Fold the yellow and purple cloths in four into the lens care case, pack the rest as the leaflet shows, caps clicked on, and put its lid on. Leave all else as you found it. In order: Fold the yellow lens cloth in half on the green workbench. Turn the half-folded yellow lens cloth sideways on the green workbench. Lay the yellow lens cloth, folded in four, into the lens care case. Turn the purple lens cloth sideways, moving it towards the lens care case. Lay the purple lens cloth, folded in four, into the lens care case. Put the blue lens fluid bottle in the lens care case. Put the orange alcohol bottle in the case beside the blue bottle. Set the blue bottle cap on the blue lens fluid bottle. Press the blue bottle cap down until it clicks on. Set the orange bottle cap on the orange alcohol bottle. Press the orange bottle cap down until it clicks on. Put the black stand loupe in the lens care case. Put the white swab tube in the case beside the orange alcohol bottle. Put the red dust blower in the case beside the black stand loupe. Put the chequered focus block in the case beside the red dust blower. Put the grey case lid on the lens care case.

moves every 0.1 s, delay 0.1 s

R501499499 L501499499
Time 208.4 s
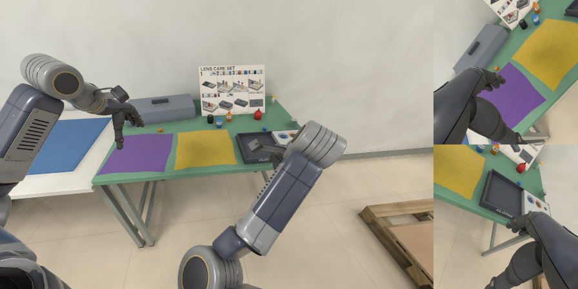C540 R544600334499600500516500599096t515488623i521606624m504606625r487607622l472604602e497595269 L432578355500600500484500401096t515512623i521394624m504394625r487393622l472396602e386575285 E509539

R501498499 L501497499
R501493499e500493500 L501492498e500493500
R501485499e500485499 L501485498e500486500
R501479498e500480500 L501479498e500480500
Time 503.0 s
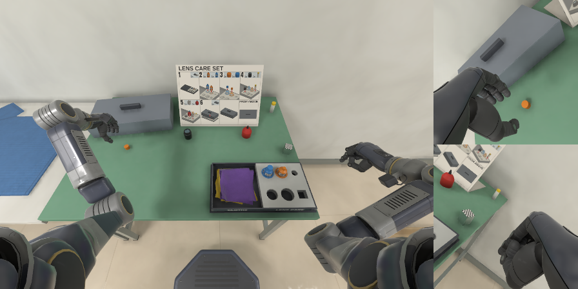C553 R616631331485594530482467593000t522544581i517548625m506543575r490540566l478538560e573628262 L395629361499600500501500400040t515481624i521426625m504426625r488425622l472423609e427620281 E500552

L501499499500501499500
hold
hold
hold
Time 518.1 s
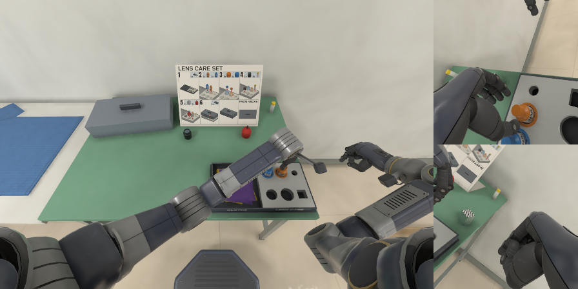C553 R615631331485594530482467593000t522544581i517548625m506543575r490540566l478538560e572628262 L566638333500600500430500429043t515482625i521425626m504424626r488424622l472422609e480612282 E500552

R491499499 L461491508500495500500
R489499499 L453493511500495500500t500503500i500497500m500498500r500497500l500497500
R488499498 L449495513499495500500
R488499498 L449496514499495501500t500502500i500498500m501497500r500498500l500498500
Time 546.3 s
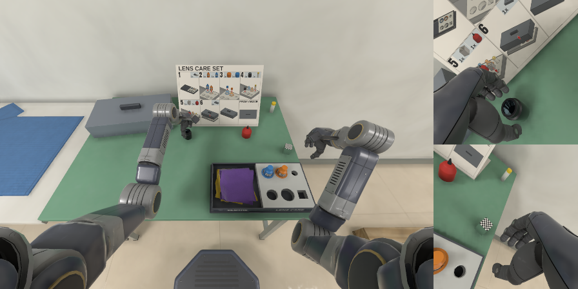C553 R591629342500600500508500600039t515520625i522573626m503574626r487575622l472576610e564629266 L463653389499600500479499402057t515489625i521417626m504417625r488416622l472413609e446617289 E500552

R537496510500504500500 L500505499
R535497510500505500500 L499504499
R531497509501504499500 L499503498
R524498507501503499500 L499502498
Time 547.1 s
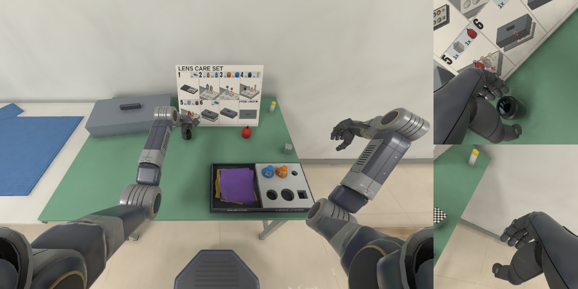C553 R616628350500600500518500598039t515520625i522573626m503574626r487575622l472576610e575621276 L463657389499600500479499402057t515489625i521417626m504417625r488416622l472413609e446618288 E500552

hold
hold
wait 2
R498498499
hold
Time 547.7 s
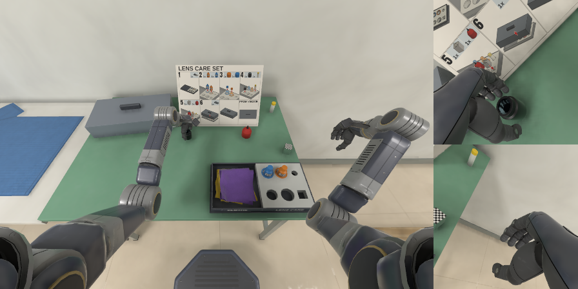C553 R616628350500600500518500598039t515520625i522573626m503574626r487575622l472576610e575621276 L463657389499600500479499402057t515489625i521417626m504417625r488416622l472413609e446618288 E500552

hold
hold
Lt500496500i500504500m500504501r500505500l500506500
hold
Lt500496500i500504500m500505501r500505500l500505500
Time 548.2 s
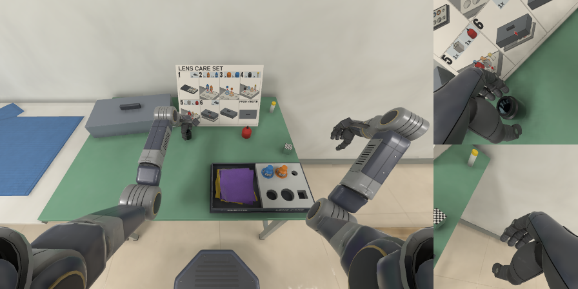C553 R616627350500600500518500598039t515520625i522573626m503574626r487575622l472576610e574621276 L463657389499600500479499402056t515489625i521417626m504418625r488417622l473415609e446618288 E500552

Lt500496500i500505500m500505500r500505500l500506500
Lt500496500i500505500m500506500r500505500l500506500
Lt500496500i501506500m500506500r500505500l500506500
Lt500496500i501507500m500506500r500505500l500505500
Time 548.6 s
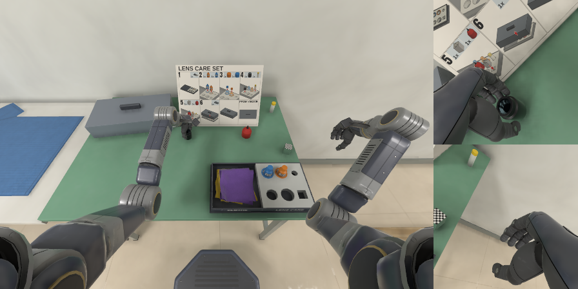C553 R616627350500600500518500598039t515520625i522573626m503574626r487575622l472576610e575621276 L463657389499600500479499402043t515483625i521424626m504425626r488425622l473424609e446618288 E500552

Lt500496500i500507500m500506500r500506500l500505500
Lt500495500i500507500m500506500r500506500l500505500
Lt500499499i500502499m500506499r500506500l500505500
Lt500495499i500504499m500501499r500507500l500506500
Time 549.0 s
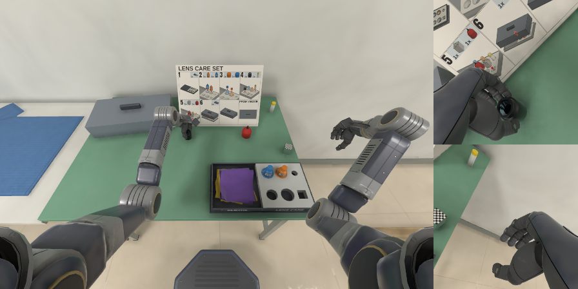C553 R616627350500600500518500598039t515520625i522573626m503574626r487575622l472576610e575621276 L463657389499600500479500402035t515481625i521430626m504432626r488432622l472430609e446618288 E500552

Lt500489498i500506498m500501499
Lt501483497i499508498m500502499
Lt501483497i499509498m500504499
Li499510498
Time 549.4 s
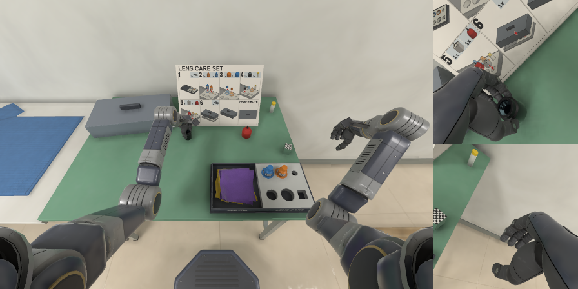C553 R616627350500600500518500598039t515520625i522573626m503574626r487575622l472576610e575621276 L463657389499600500479499402034t515480624i521430626m504431626r488437622l472435609e446618288 E500552

Lm500505498
hold
hold
hold
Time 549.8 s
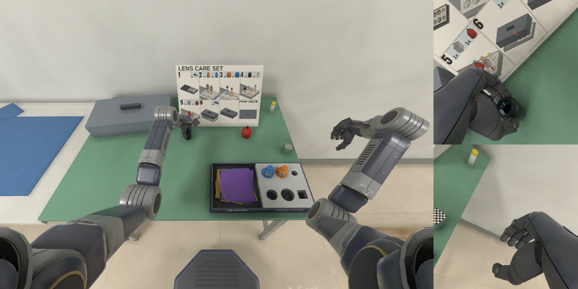C553 R616627350500600500518500598039t515520625i522573626m503574626r487575622l472576610e575621276 L463657389499600500479499402033t515479624i521430626m504432625r488438622l472435609e446618288 E500552

hold
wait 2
L499489497
L500479496
L502474493
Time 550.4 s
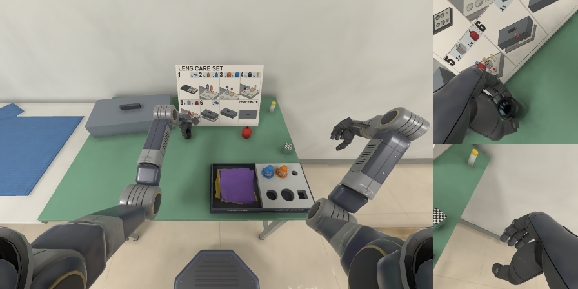C553 R616627350500600500518500598039t515520625i522573626m503574626r487575622l472576610e575621276 L463652388499600500479500402033t515479625i521430626m504432625r488438622l472435609e446617288 E500552

L505472490500501500500
L510476486500504499500
L515482481500508499500
L521486476500509500500
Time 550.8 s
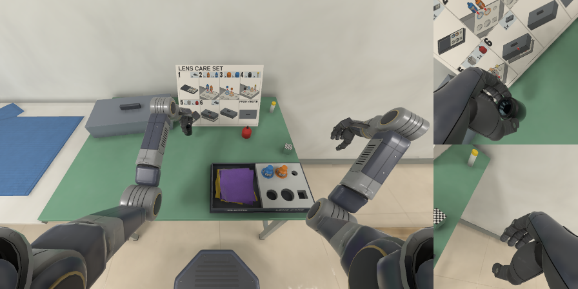C553 R616627350500600500518500598039t515520625i522573626m503574626r487575622l472576610e575621276 L466643384500600500475500403033t515479625i521430626m504432625r488438622l472435609e447618287 E500552

L527487472500509500500
L531489469500509500500
L534491467500509500500
L535493466499509500500
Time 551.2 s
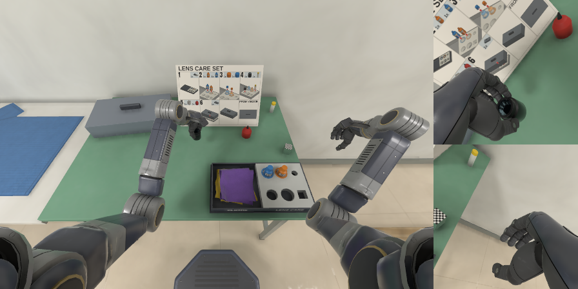C553 R616627350500600500518500598039t515520625i522573626m503574626r487575622l472576610e574621276 L481637370500600501460501408033t515479625i521430626m504432625r488438622l472435609e449623281 E500552

L535495467499509499500
L533497468500509499500
L530499469500509500500
L529499469499509500500
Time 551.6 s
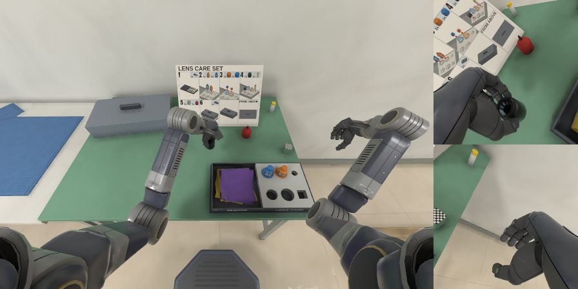C553 R616627350500600500518500598039t515520625i522573626m503574626r487575622l472576610e574621276 L494636357500600501449501414033t515479625i521430626m504432625r488438622l472435609e451625276 E500552

L529500468499510500500
L528500467500510500500
L527500466500510500500
L528500466500509500500
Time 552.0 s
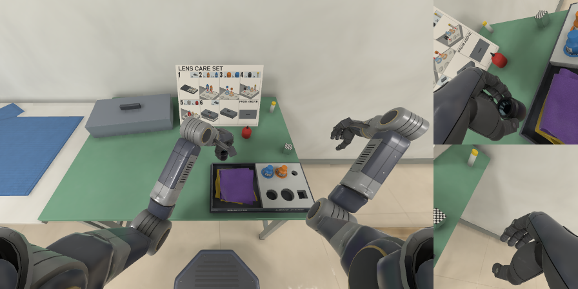C553 R616627350500600500518500598039t515520625i522573626m503574626r487575622l472576610e574621276 L507636343500600500437500423033t515479625i521430626m504432625r488438622l472435609e453628271 E500552

L528501466500509500500
L528501467500509500500
L529501468500510500500
L529500470500510499500
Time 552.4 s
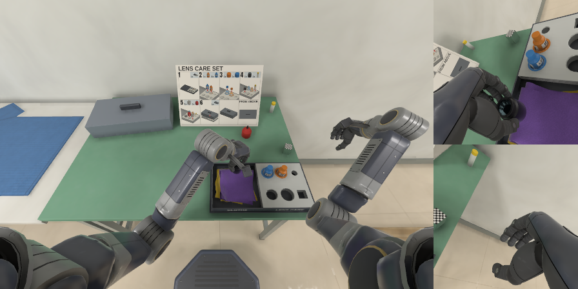C553 R616627350500600500518500598039t515520625i522573626m503574626r487575622l472576610e574621276 L522637327499600501425500434033t515479625i521430626m504432625r488438622l472435609e455629267 E500552

L529501472499509499500
L530502474499509500500
L531502477500509500500
L533503481500508500500
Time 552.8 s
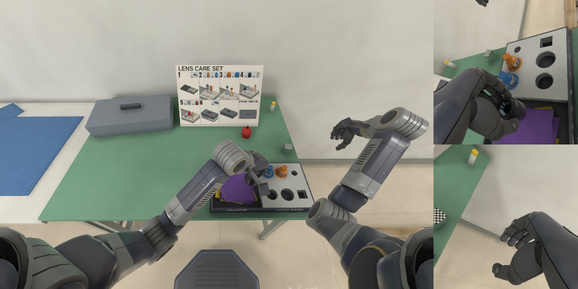C553 R616627350500600500518500598039t515520625i522573626m503574626r487575622l472576610e574621276 L534638316499600500417499444033t515479625i521430626m504432625r488438622l472435609e457629267 E500552

L535505484500506500500
L534510488
L529515491500501499500
L517516494
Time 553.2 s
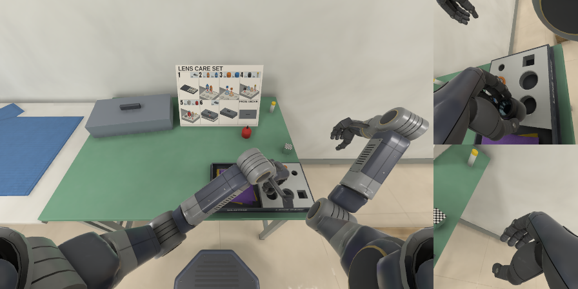C553 R616627350500600500518500598039t515520625i522573626m503574626r487575622l472576610e574621276 L549642310499600500413499450033t515479625i521430626m504432625r488438622l472435609e463627270 E500552

L505515497
L499509499
hold
hold
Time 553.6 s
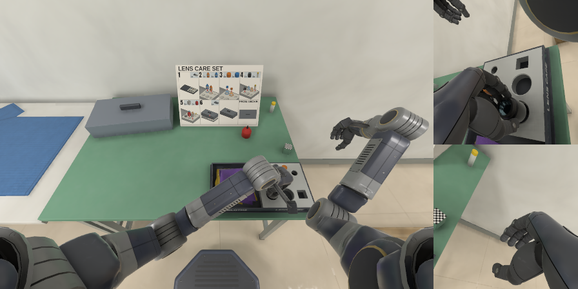C553 R616627350500600500518500598039t515520625i522573626m503574626r487575622l472576610e574621276 L552647309499600500413500450033t515479625i521430626m504432625r488438622l472435609e464627269 E500552

hold
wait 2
L499500499
L499501499
L500501499
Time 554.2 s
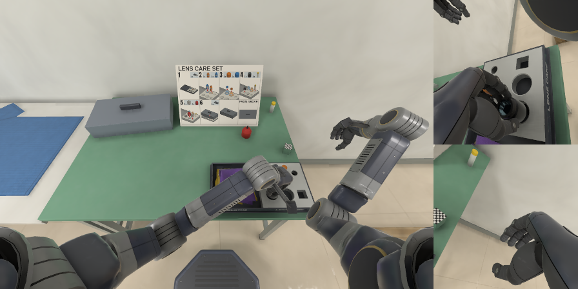C553 R616627350500600500518500598039t515520625i522573626m503574626r487575622l472576610e574621276 L552647310500600500413500450033t515479625i521430626m504432625r488438622l472435609e464627269 E500552

L500501499
L500501499
L499502499
L499502499
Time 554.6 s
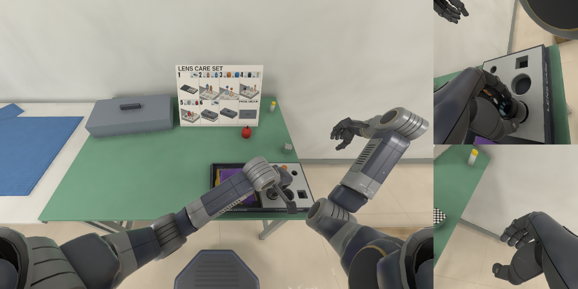C553 R616627350500600500518500598039t515520625i522573626m503574626r487575622l472576610e574621276 L553648310500600500413500450033t515479625i521430626m504432625r488438622l472435609e464627269 E500552

L499502499
L499502499
L499503499
L499503499
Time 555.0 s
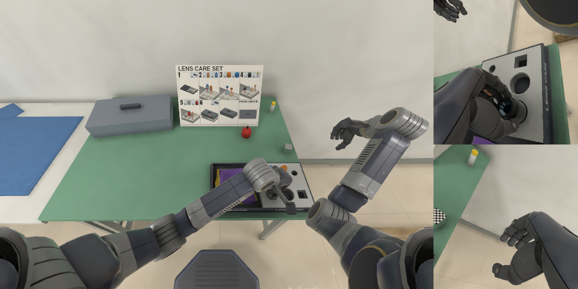C553 R616627350500600500518500598039t515520625i522573626m503574626r487575622l472576610e574621276 L553650310500600500413500450033t515479625i521430626m504432625r488438622l472435609e464627268 E500552

L499504499
L499504499
L499504499
L499504499
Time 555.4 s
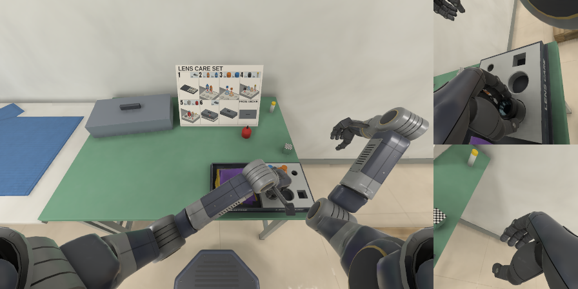C553 R616627350500600500518500598039t515520625i522573626m503574626r487575622l472576610e574621276 L553652310500600500413500450033t515479625i521430626m504432625r488438622l472435609e463628267 E500552

L499504499
L499504499
L499503499
L499502499
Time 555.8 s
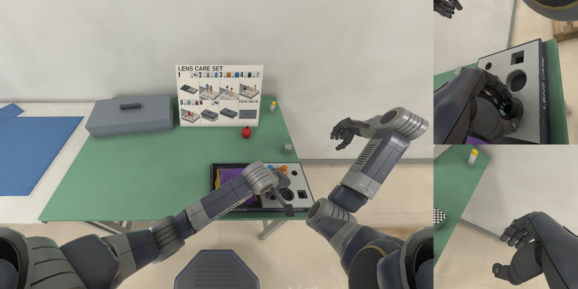C553 R616627350500600500518500598039t515520625i522573626m503574626r487575622l472576610e574621276 L553654310500600500413500450033t515479625i521430626m504432625r488438622l472435609e463628267 E500552

hold
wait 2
Lt500492499i500505499m500502500
Lt501500500i500501500m500501500
Lt500502500i500498500m500498500r500498500l500498500
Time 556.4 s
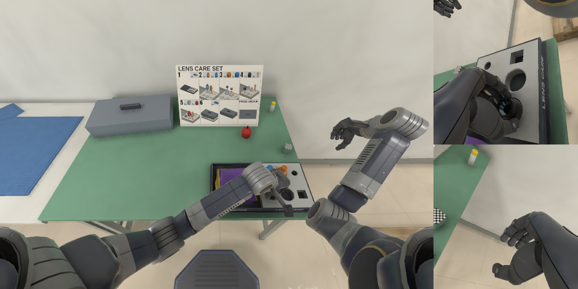C553 R616627350500600500518500598039t515520625i522573626m503574626r487575622l472576610e574621276 L553654309500600500413500450034t515479625i521430626m504431625r488438622l472435609e463628267 E500552

Lt500503500i500497500m500497500r500497500l500497500
Lt500503500i500496500m500496500r500495500l500495500
Lt500506500i500492500m500491500r500490500l500488500
Li500492500m500491500r500485500l500485500
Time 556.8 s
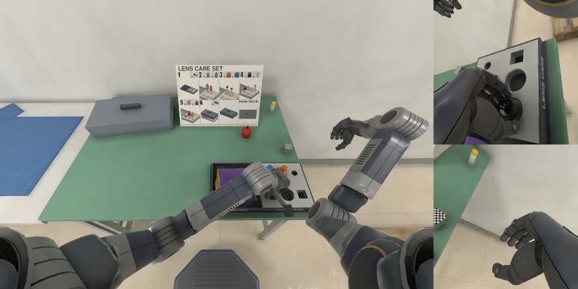C553 R616627350500600500518500598039t515520625i522573626m503574626r487575622l472576610e574621276 L553654310500600500413500450040t515483625i521427626m504428626r488435622l472433609e463628267 E500552

Lt500503500r500487500l500488500
hold
hold
hold
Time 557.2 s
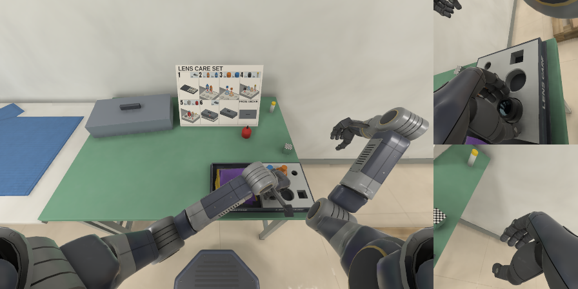C553 R616627350500600500518500598039t515520625i522573626m503574626r487575622l472576610e574621276 L553654310500600500413500450053t515487625i521420626m504420626r488420622l472418609e463628267 E500552

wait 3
L499490499
L498480499
L498474499500499500500
L496473499500497500500t500498500m500501500r500501500l500501500
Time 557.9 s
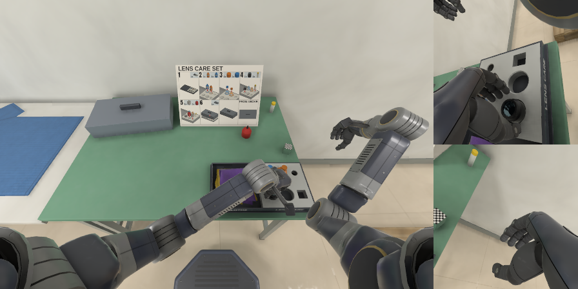C553 R616627350500600500518500598039t515520625i522573626m503574626r487575622l472576610e574621276 L552650310500600500413500450053t515487625i521419626m504420626r488419622l472418609e463627268 E500552

L487474499500493500500i500501500
L474477499500490500500i500500499r500502500
L461480499500489500500t500494499i500503499m500502499l500501500
L453483499500489500500t500499500i500501500m500501500r500502500l500501500
